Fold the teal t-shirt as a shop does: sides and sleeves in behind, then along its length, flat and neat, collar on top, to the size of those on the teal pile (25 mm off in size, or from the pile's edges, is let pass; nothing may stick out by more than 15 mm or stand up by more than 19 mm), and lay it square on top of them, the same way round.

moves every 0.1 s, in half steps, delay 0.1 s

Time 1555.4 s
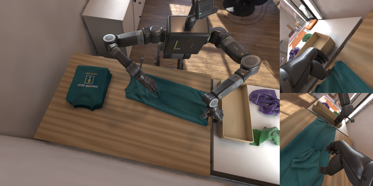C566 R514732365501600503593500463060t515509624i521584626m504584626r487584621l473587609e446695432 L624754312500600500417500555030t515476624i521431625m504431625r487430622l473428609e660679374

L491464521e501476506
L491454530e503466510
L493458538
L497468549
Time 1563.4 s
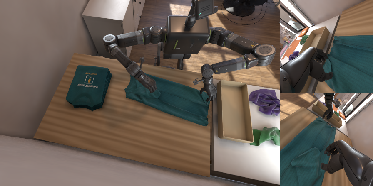C566 R514732365501600502593500463035t515522624i521571625m504572626r488572621l473575609e446696431 L615748352500600500449500586050t515486624i521420625m504420625r487420622l473419609e675669384

L483504489500516500500e491498496
Re500494500
L500498500498502501500
hold
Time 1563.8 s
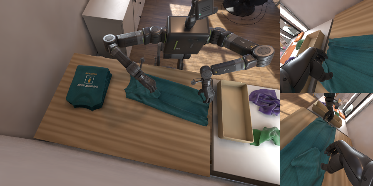C566 R514732364501600502593500463035t515522624i521571625m504572626r488572621l473575609e446696431 L613749350500600500455500589050t515486624i521420625m504420625r487420622l473419609e673669383

hold
B500500501
B501503511
L501498502 B502507527
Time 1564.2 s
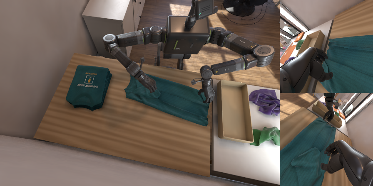C566 R515732364501600502593500464035t515522624i521571625m504572626r488572621l473575609e447695430 L614749351500600500454500589050t515486624i521420625m504420625r487420622l473419609e675669384

B503510538
B503509537
B502506523
hold
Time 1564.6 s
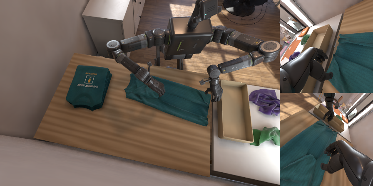C566 R531732356500600502596501473035t515522624i521571625m504572626r488572621l473575609e454695416 L630749353500600500445500584050t515486624i521420625m504420625r487420622l473419609e686669393

hold
hold
hold
hold
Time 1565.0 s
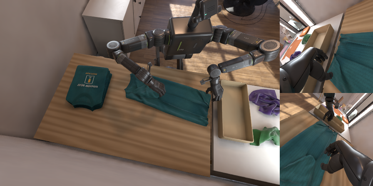C566 R529732357501600502596500473035t515522624i521571625m504572626r488572621l473575609e454695416 L628748353500600500446500584050t515486624i521420625m504420625r487420622l473419609e685669392

hold
hold
hold
R503498501 Lt500498500r500501500l500501500
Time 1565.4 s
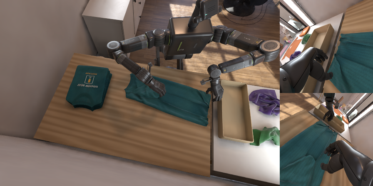C566 R529732357500600502596500473035t515522624i521571625m504572626r488572621l473575609e454695416 L629749353500600500446500584050t515486624i521420625m504420625r487420622l473419609e685669392

R516498492t500497500i500503500m500503500r500503500l500502500 L501498502500498500500t500495500i500505500m500505500r500505500l500505500
R531498481500498500500
R541498476498496501500t500498500 L504500503500496500500t500499500i500501500m500501500
R545498474498496501500 L504500503500496500500t500493499i500503500m500501500
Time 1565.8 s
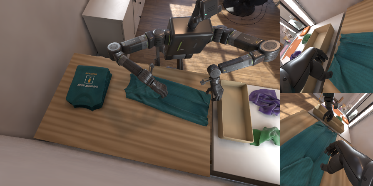C566 R534732353500600502597500474040t515519624i521574625m504575626r487575621l473577610e457695410 L629749353500600500444500583042t515482625i521424625m504424625r487425622l473423609e685669392

R549498472 L502500504500496500500t500499500i500501500m500501500
R552500470500496500500 L502500504500494500500t500495499i500503500m500502500
R559502466498494501500 L502500504500494500500t500502500i500500501
R562502463497496499500 L502500504500494500500t500502500i500500501
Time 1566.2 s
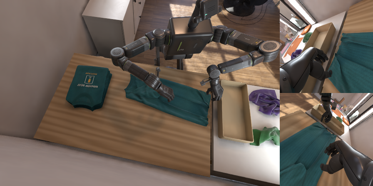C566 R545732346500600502597501477040t515519624i521574625m504575626r487575621l473577610e464695398 L629749353500600500441500581037t515478624i521426625m504425625r487425622l473423609e684669391

R565502461497496499500e547492443 L502500504500494500500i500499500
R567502460497496499500 L502500504500492500500i500500499
R572502460498494501500 L502500504498492501500
R572506462498494501500 L502500504500494500500
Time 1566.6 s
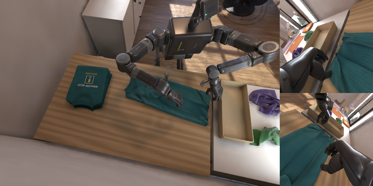C566 R558733338500600501598500480040t515519624i521574625m504575626r487575621l473577610e472693389 L629749354500600500437500578040t515480624i521426625m504425625r487425622l473423609e683670391

R574506461497496499500 L502500504500494500500
R573506459497496499500 L502500504500492500500
R576506460e573498454 L500500504500492500500
R578510459498496501500e578498459 L500500504500492500500
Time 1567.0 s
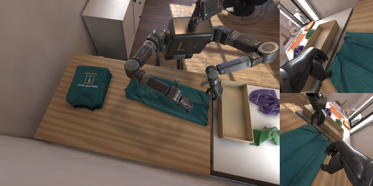C566 R574735329500600500599500484040t515519624i521574625m504575626r487575621l473577610e486694377 L629750354500600500433500574040t515480624i521426625m504425625r487425622l473423609e682670390

R576512460e580504462 L502500504500492500500
R575514462499498498500e583508465 L502500504500492500500
R572518464499498498500e579510474 L501500502500494500500
R570518465 L499498503500494500500
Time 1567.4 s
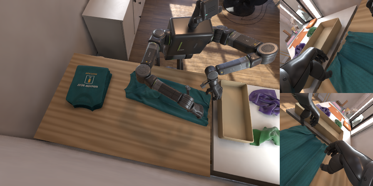C566 R590738320500600501599500486040t515519624i521574625m504575626r487575621l473577610e503695369 L629750354500600500429500570040t515480624i521426625m504425625r487425622l473423609e681670389

R566520470498498501500 L500500504500494500500
R562518472498496501500 L499500503500494500500
R557520475 L499500503500494500500
R551520477 L499498503500494500500
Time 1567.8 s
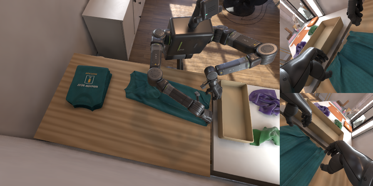C566 R604743313499600500599501488040t515519624i521574625m504575626r487575621l473577610e521697365 L630751354500600500426500567040t515480624i521426625m504425625r487425622l473423609e680671389

R546520480498500501500 L499498503500496500500
R541522483500498504500 L499498503500496500500
R535524488499498507500 L499500503500496500500
R529524491499500507500 L499500503500496500500
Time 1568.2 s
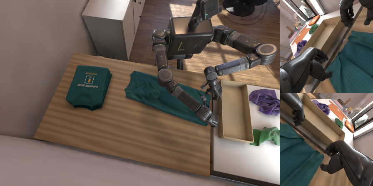C566 R614748308497600501599503489040t515519624i521574625m504575626r487575621l473577610e538700365 L630751355500600500424500564040t515480624i521426625m504425625r487425622l473423609e680671388

R515514494 L499498503
hold
hold
hold
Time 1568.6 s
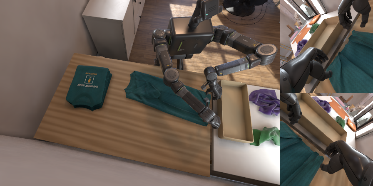C566 R617751307495600501599505489040t515519624i521574625m504575626r487575621l473577610e547701366 L630751355500600500423500563040t515480624i521426625m504425625r487425622l473423609e680671388

hold
hold
R497498504 L498498501
R495498503 L496498502
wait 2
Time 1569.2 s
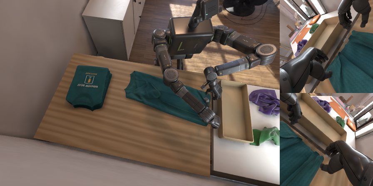C566 R617751307495600500599505489040t515519624i521574625m504575626r487575621l473577610e546701366 L630751355500600500423500563040t515480624i521426625m504425625r487425622l473423609e679671388

hold
R502502504500498500500 L503502501t500502500i500499500m500499500r500499500l500498500
R505508504 L508508498501502502500
R509514504501496502500 L512512498503502505500
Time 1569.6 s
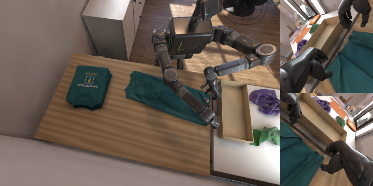C566 R617752307495600500599505489040t515519624i521574625m504575626r487575621l473577610e547701366 L630751355500600500423500563040t515480624i521425625m504425625r487425622l473423609e680671388

R511516503 L512516498503502505500
R509518504499496503500 L513518500505504504500
R504520503498494501500 L509520500505504504500
R502520504 L503522501502502504500
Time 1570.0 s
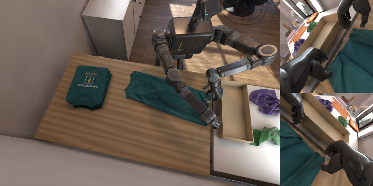C566 R619756307493600501599507492040t515519624i521574625m504575626r487575621l473577610e552703368 L633755354497600503424495565042t515482624i521425625m504424625r487424622l473422609e684674389

R497520504 L498522501e497512495
R497522504 L498522501e494508494
R496520502 L498520501500500500500
R499514503 L498516501
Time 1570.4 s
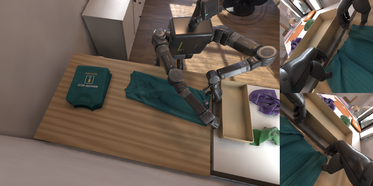C566 R620762307493600500600507494040t515519624i521574625m504575626r487575621l473577610e555706369 L633761354495600504425493566042t515482624i521425625m504424625r487424622l473422609e684677389

R497510504 L498512501
R497506504 L498506501
hold
R497498504 L499498503
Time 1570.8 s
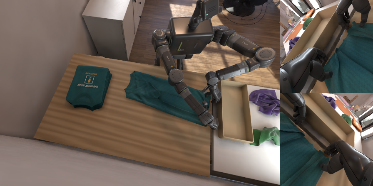C566 R620764307493600500600507494040t515519624i521574625m504575626r487575621l473577610e556707369 L633764354495600504425493566043t515482624i521425625m504424625r487424622l473422609e684678388

hold
hold
hold
R496498505 L498498501
hold
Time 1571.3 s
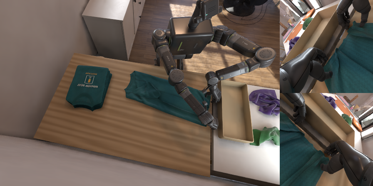C566 R620764307493600500600507494040t515519624i521574625m504575626r487575621l473577610e556707369 L633764354495600504425493566043t515482624i521425625m504424625r487424622l473422609e684678388

Lr500499500
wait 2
R496498505501500502500t500506500i500496500m500494500r500495500l500496500 L497498504501500502500t500495500i500504500m500505500r500505500l500506500
R493498504500500504500 L496500505504500503500
R493498504500500504500i500496500m500494500 L494500506504500503500i500504500m500505500r500505500l500505500
